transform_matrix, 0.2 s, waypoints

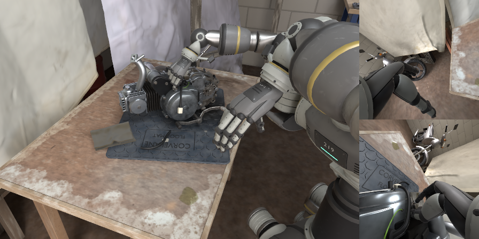R 370 -609 192, 23 -28 -93, 78 62 1, 9, tips 15 23 104, 15 54 105, 5 37 58, -8 35 50, -18 34 45. L 470 -50 392, 0 0 -100, -100 0 0, 81, tips 13 10 103, 18 -89 104, 3 -90 105, -11 -90 102, -24 -88 86. Camera 749 296 739, -32 -74 -59, -92 40 0
right matrix: -0.578 0.784 0.227 0.370 0.733 0.621 -0.278 -0.609 -0.359 0.006 -0.933 0.192; gripper: 0.009; thumb: 0.015 0.023 0.104; index: 0.015 0.054 0.105; middle: 0.005 0.037 0.058; ring: -0.008 0.035 0.050; little: -0.018 0.034 0.045
left matrix: 0.001 -1.000 0.000 0.470 -1.000 -0.001 0.000 -0.050 0.000 0.000 -1.000 0.392; gripper: 0.081; thumb: 0.013 0.010 0.103; index: 0.018 -0.089 0.104; middle: 0.003 -0.090 0.105; ring: -0.011 -0.090 0.102; little: -0.024 -0.088 0.086

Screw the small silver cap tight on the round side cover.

right matrix: -0.581 0.782 0.225 0.370 0.731 0.623 -0.278 -0.610 -0.358 0.003 -0.934 0.191; gripper: 0.011; thumb: 0.012 0.022 0.104; index: 0.015 0.054 0.106; ring: -0.008 0.035 0.051; little: -0.018 0.034 0.046
left matrix: 0.001 -1.000 0.000 0.470 -1.000 -0.001 0.000 -0.051 0.000 0.000 -1.000 0.392
